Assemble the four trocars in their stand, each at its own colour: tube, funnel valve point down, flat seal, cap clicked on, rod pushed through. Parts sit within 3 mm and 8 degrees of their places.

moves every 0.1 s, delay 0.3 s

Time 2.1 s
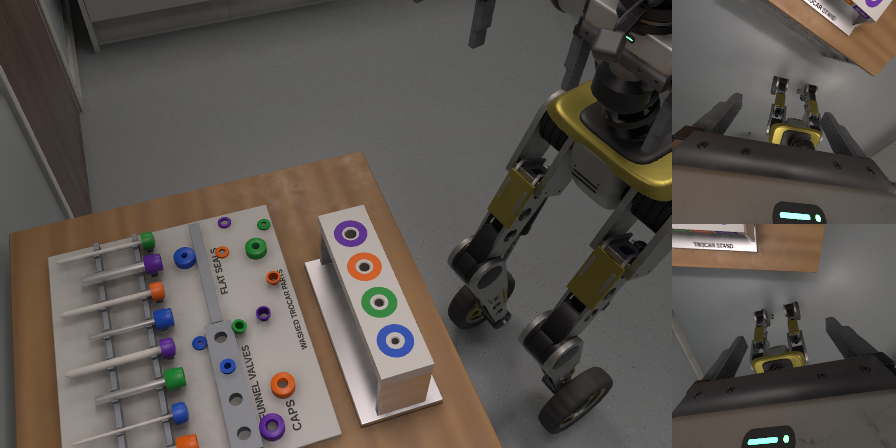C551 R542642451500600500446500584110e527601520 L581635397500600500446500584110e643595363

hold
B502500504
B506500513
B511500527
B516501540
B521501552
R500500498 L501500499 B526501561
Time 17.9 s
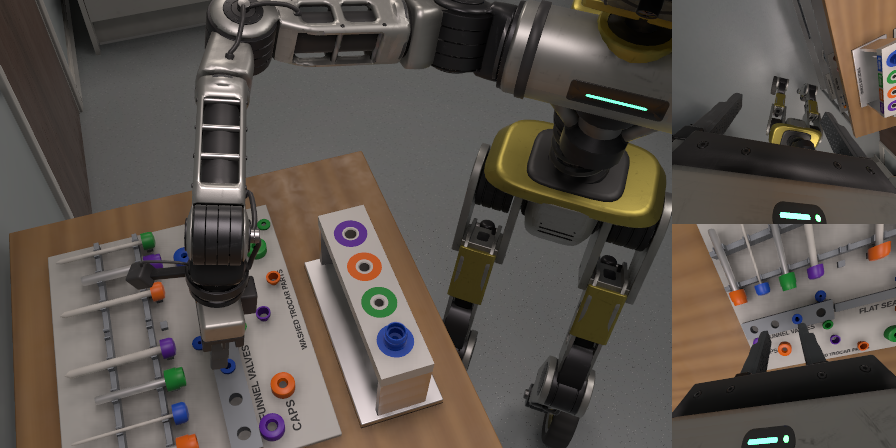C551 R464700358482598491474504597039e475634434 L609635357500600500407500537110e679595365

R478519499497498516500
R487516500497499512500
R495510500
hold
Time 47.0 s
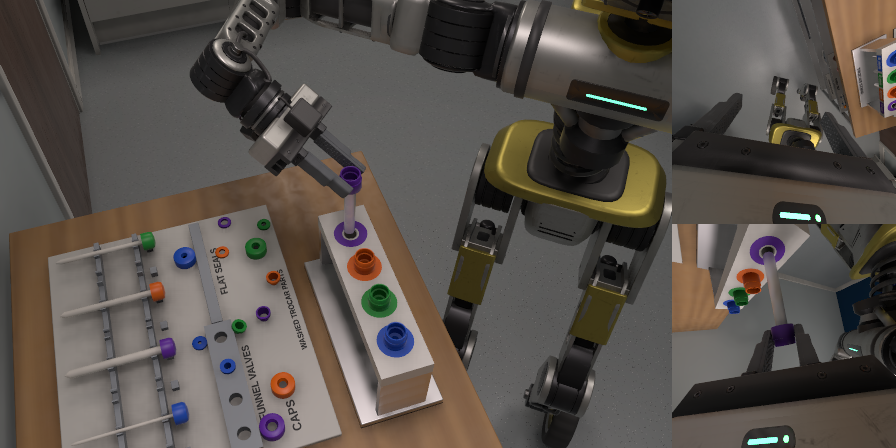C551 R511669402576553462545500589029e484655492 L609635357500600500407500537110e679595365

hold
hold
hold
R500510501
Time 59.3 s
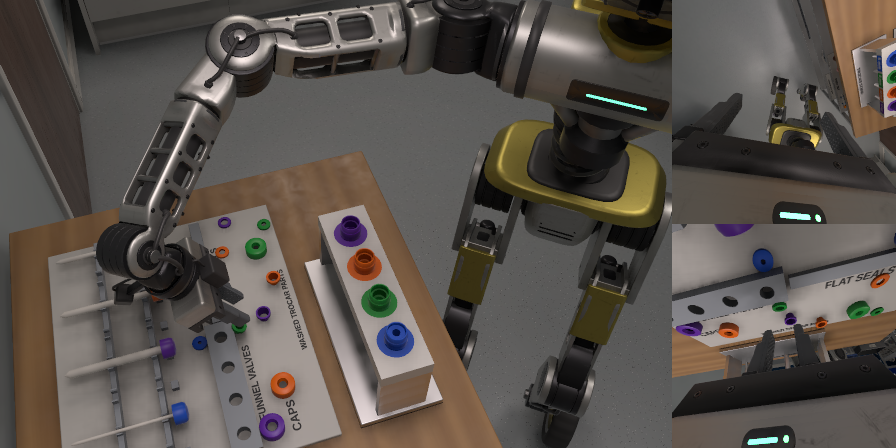C551 R471712381548586516469500595028e474643435 L609635357500600500407500537110e679595365

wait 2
R500508499
R500515499
R500518500
R500516500
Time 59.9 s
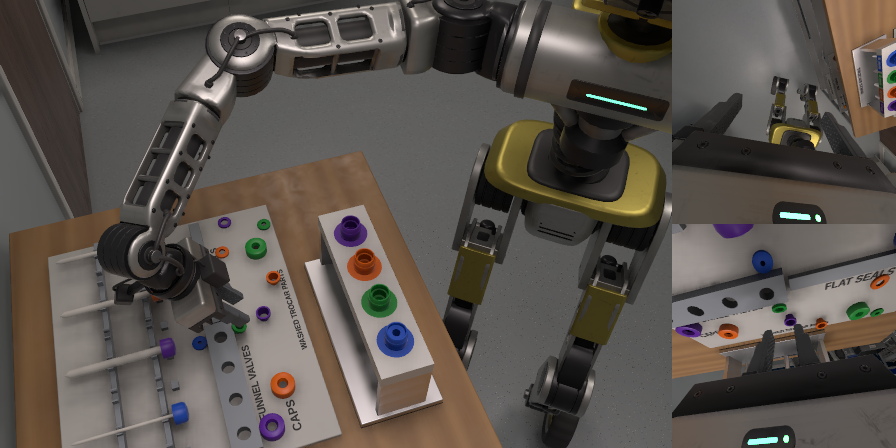C551 R471712381547587516469500595028e474643435 L609635357500600500407500537110e679595365

R501513500
R501508500
R500504500
hold
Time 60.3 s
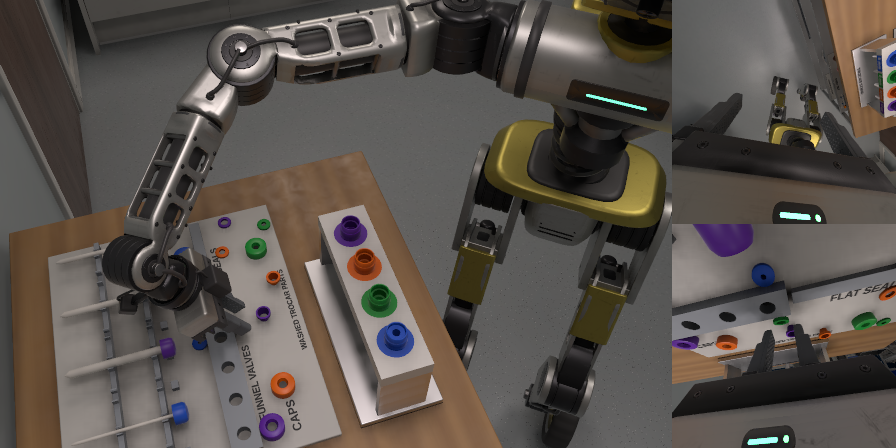C551 R471719381547587516469500595028e474646433 L609635357500600500407500537110e679595365

hold
R500500500500500500497
R500500500500500500496
R500500500500500500497
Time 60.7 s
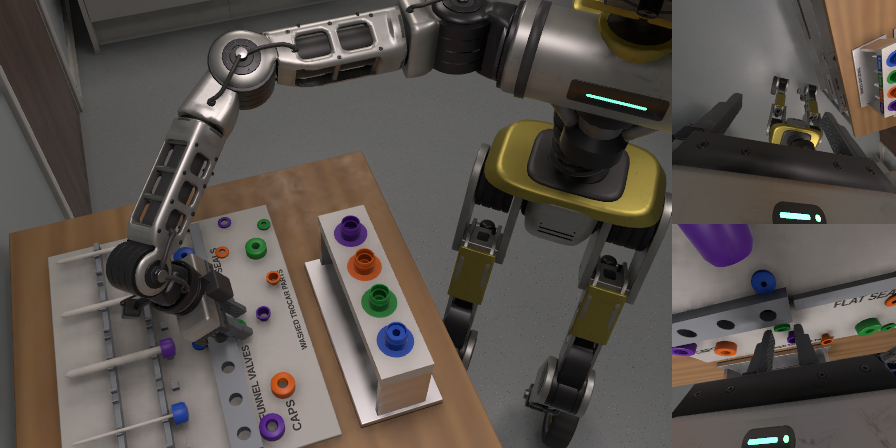C551 R471722381547587516469500595028e474647433 L609635357500600500407500537110e679595365

hold
R500500500500500500497
hold
R500500500500500500497
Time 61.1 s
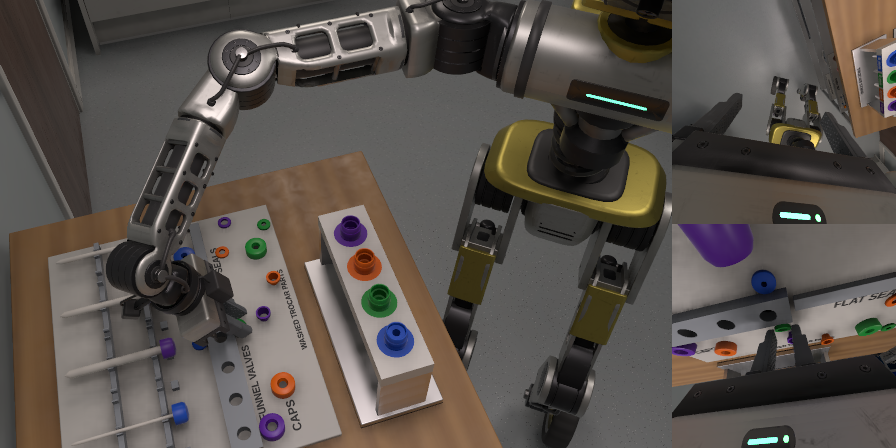C551 R471722381547587516469500595022e474647433 L609635357500600500407500537110e679595365

hold
hold
R500500500500500500508
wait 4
R501489500
R505476499500500500508
R516465496
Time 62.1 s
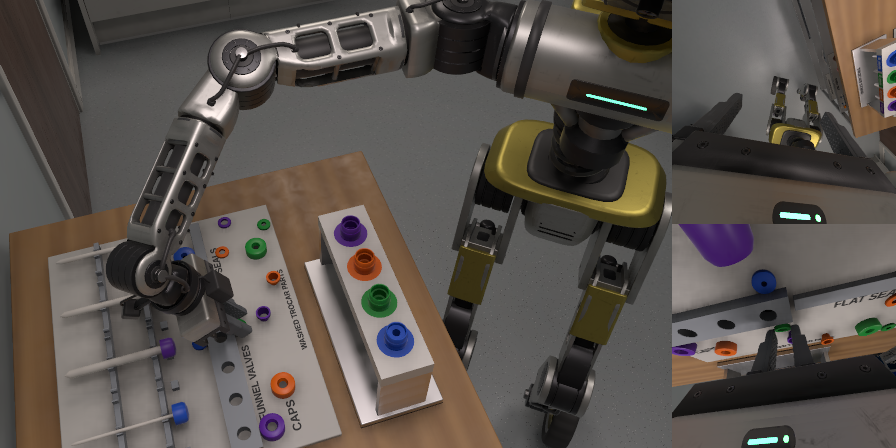C551 R471721381547587516469500595021e474647433 L609635357500600500407500537110e679595365

R528459494
R536458492e500480511
R540460492
R542462491
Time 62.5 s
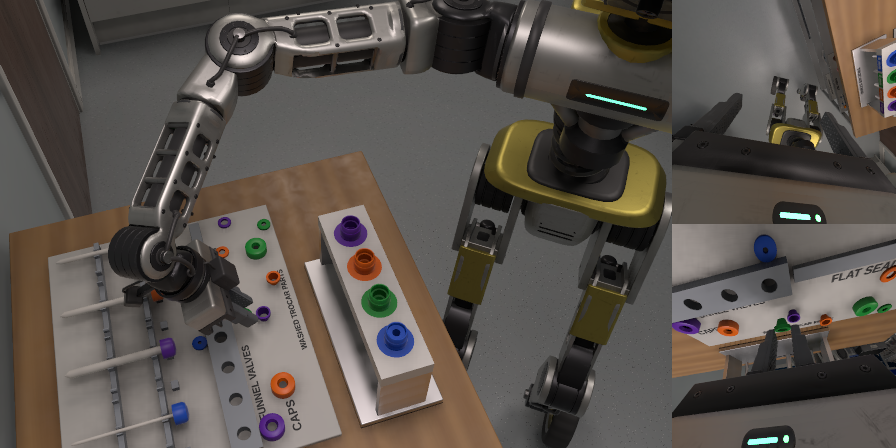C551 R475711380547587515469500595021e473644436 L609635357500600500407500537110e679595365

R543463491
R545466491
R544470491e504486492
R537480492e504488491
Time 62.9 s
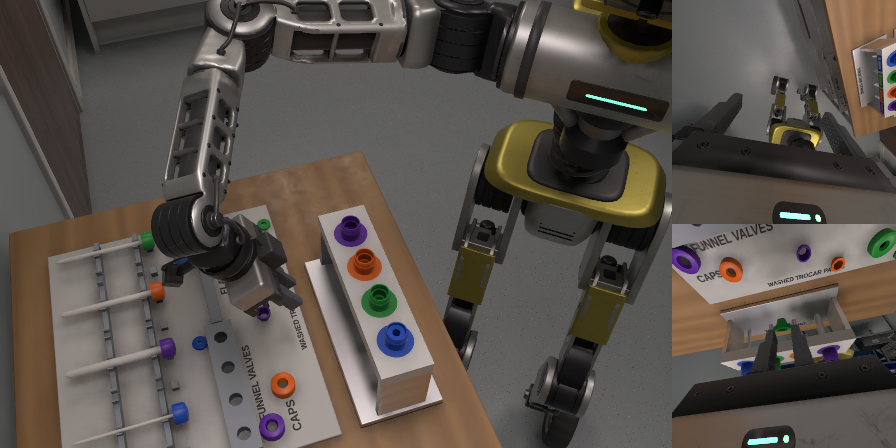C551 R493693376547587515469500595021e474636439 L609635357500600500407500537110e679595365

R528491494e503493492
R515498497e502497495
R505500499
hold
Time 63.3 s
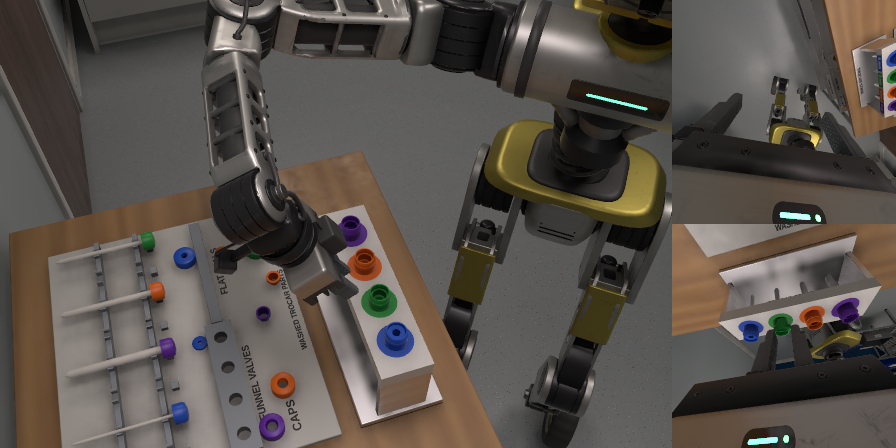C551 R510683373547587516469500595021e475631436 L609635357500600500407500537110e679595365

hold
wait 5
R507502502
R514503504
R517505505
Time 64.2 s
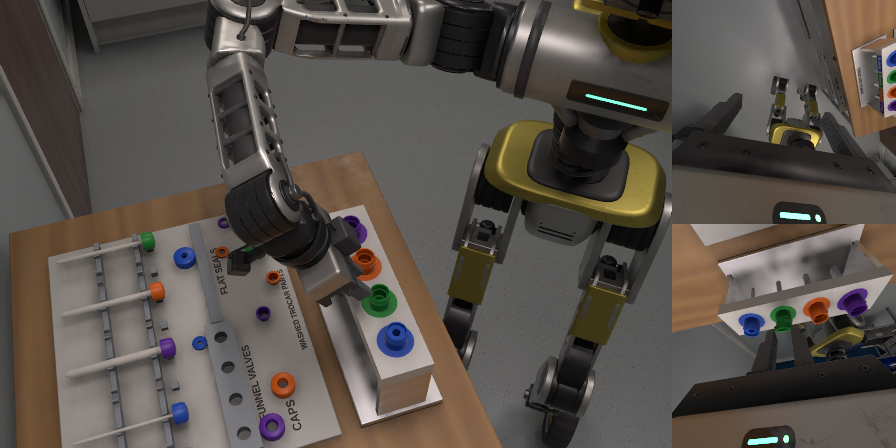C551 R512683372547587516469500595021e476630435 L609635357500600500407500537110e679595365

R515507505
R510510504
R506510502
R503509501
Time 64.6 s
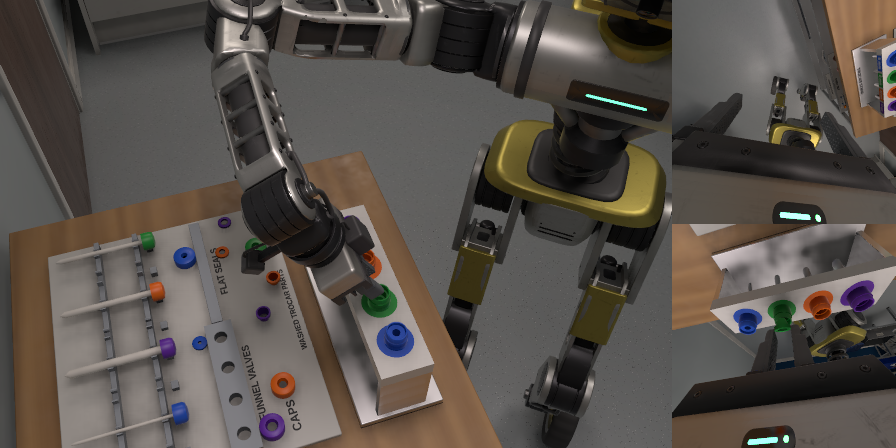C551 R517684373547587516469500595021e475630435 L609635357500600500407500537110e679595365

R502506501
R501503501
R500502501
hold
